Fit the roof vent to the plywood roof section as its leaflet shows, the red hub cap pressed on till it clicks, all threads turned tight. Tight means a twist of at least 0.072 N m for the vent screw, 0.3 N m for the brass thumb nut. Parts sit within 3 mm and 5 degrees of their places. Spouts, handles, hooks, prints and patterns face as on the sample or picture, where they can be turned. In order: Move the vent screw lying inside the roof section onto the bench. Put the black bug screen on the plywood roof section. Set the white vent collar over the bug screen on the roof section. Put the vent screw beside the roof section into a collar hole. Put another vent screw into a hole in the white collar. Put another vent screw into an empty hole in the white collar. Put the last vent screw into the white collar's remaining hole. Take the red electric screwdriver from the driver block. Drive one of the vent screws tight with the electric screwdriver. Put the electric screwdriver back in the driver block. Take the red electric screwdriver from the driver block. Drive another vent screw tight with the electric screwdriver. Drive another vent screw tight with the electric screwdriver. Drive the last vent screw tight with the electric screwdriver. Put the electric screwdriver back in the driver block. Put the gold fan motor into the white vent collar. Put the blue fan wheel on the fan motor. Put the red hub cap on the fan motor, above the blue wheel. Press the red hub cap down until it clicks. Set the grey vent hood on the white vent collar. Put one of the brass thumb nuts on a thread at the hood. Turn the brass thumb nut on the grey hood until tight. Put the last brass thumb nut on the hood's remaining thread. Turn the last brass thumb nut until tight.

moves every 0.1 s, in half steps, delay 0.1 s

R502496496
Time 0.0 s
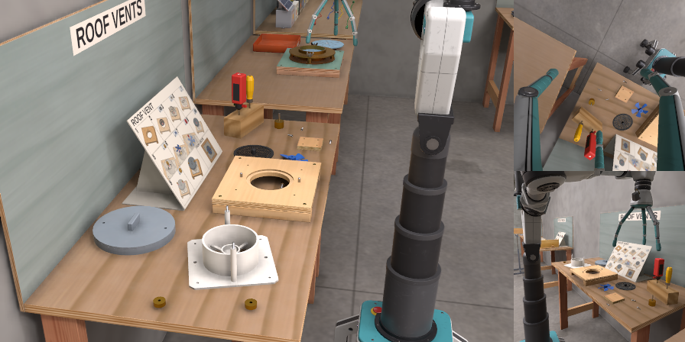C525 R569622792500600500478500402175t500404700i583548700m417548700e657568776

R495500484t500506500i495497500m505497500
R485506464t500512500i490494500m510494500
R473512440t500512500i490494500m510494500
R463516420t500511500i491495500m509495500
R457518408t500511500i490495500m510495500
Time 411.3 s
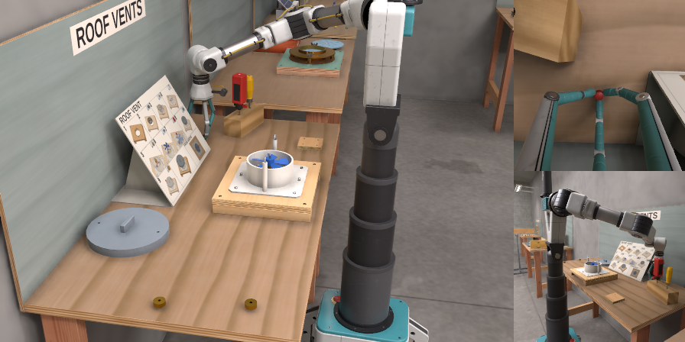C525 R451704761500600500437500423014t500485699i512507699m490506699e539603772

Rt500513495i483491493m516490493
Rm515491494
Rt500511496i485490493
hold
hold
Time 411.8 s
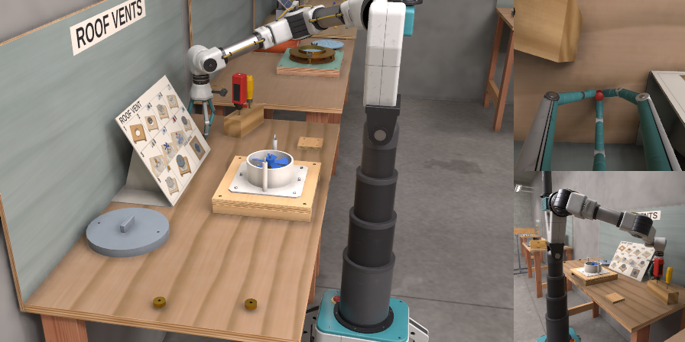C525 R451704761500600500437500423012t500486698i511507699m491505698e539603772

R509482488500498500500
R519468476500496500500
R544456448500492500500
R568454420500488500500e539476536
R587452396500484500500
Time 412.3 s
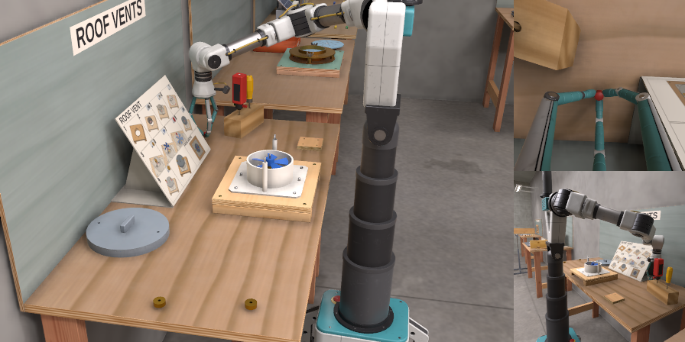C525 R455700756500600500439500421012t500486698i511506698m491505698e541602774

R596452384500482500500
R598452377500482500500
R600452376499482498500
R596452371499480498500
R594450371499480498500
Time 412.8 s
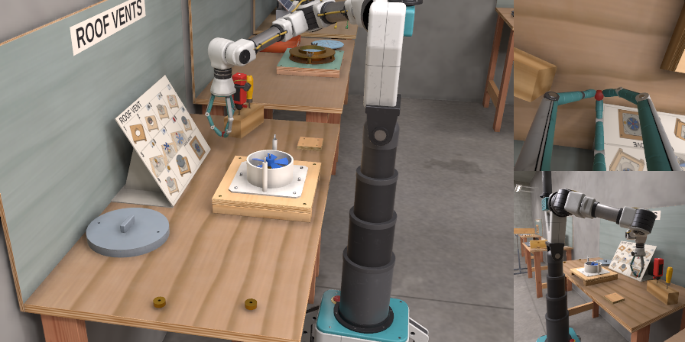C525 R474690733499600501449500414012t500486698i511506698m491505698e549598781

R587450366499480498500i486489494m514491494e484492492
R582450362499480498500
R575452360500482497500
R570452356500482497500
R563452354499480498500
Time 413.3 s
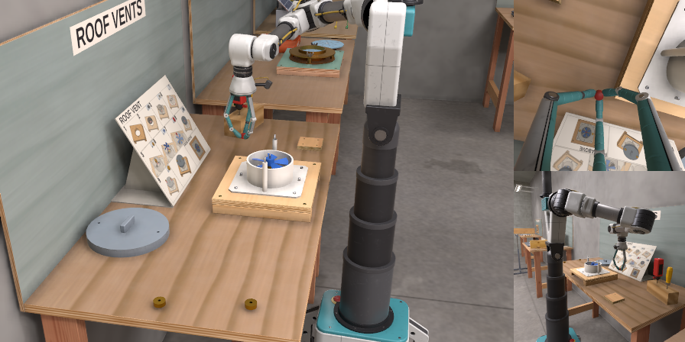C525 R492680703500600501462501407012t500486698i511506699m491505698e543598777

R558450353499480498500
R554450351499480498500
R550452349500482500500e407498412
R547454348500482500500
R545456355500482500500
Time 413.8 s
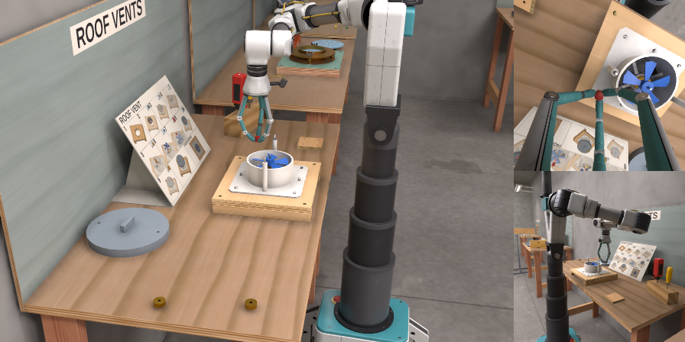C525 R502670673500600501475501403012t500486698i511506699m491505698e525599760

R539464371500484500500
R533476393499486498500
R523500431
R514518462
R506522485
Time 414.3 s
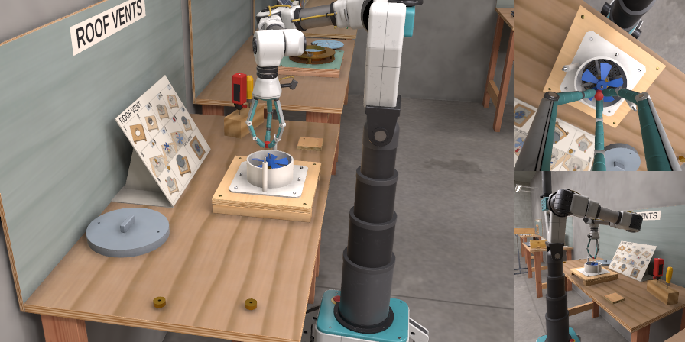C525 R508667654500600501483501401012t500486698i511506699m491505698e514599745

Rm513490494
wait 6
R500500497
hold
hold
hold
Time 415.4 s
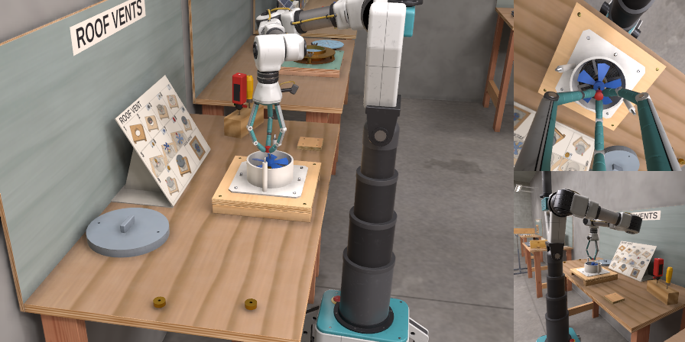C525 R508669653500600500484500401012t500486698i511506699m491504698e514601744

R507500500501500502500
R513502500
R513506500
R510510500
hold
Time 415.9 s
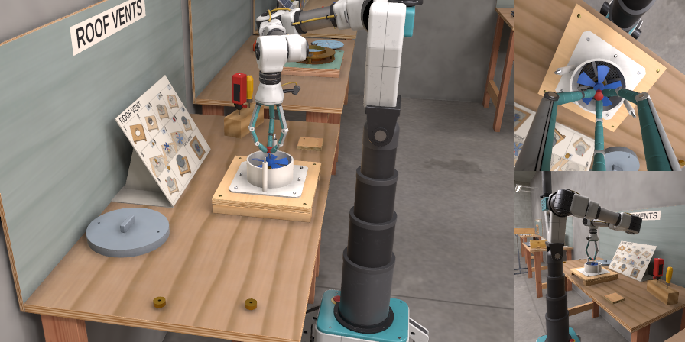C525 R509670653500600501484501401012t500486698i511506699m491504698e514602744

hold
hold
R500500497
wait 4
R502502499
R502504499
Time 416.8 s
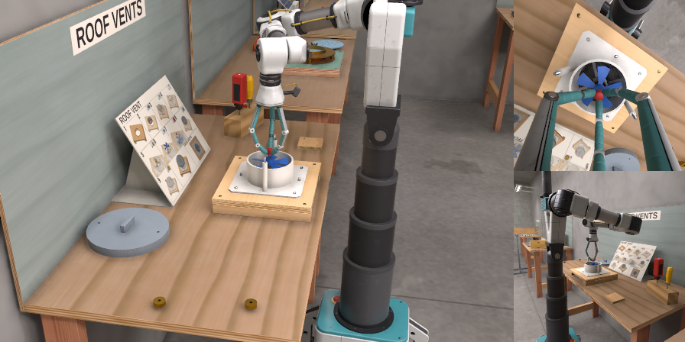C525 R509671653500600501484501401012t500486698i511506699m491504698e514602744

R502508499
R500510497
R502512496
R502514496
R502510496
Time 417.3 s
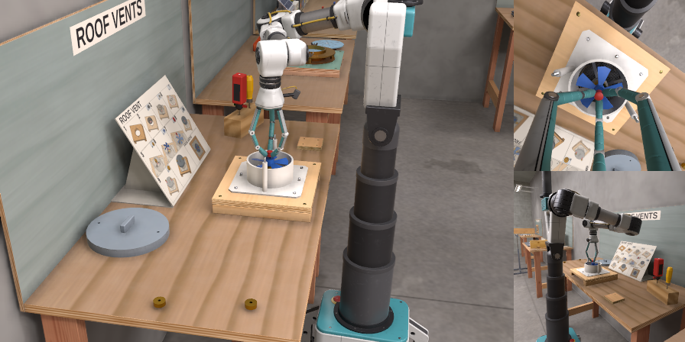C525 R509674654500600501484501401012t500486698i511506699m491504698e515604744

R500508497i486489493m513491495
hold
hold
R502498499
hold
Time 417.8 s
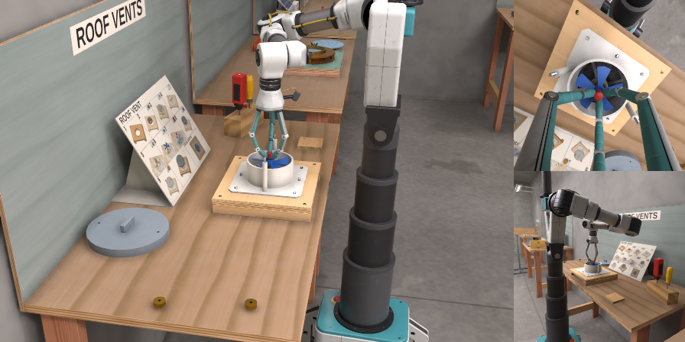C525 R509674653500600501484501401012t500485698i511505698m491504698e515604744

hold
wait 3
Rt500508498i491494497m507495497
Rt500501500i499499500m501499500
Rt500499500i501500500m499500500
Rt500499500i501501500m499501500
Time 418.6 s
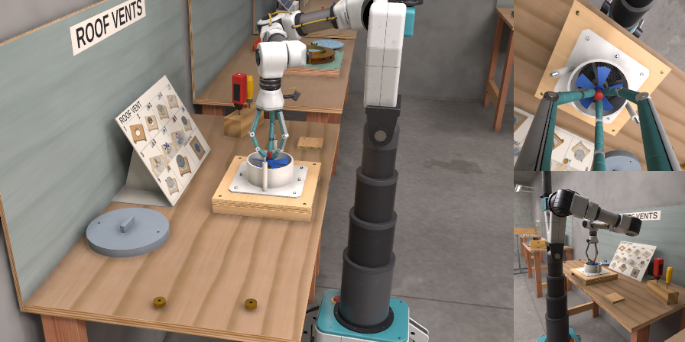C525 R509674654500600501484501401014t500484699i512506699m491505699e515604744

Rt500499500m499501500
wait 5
R503486498
R504474499498500501500
R504466499
R506468501
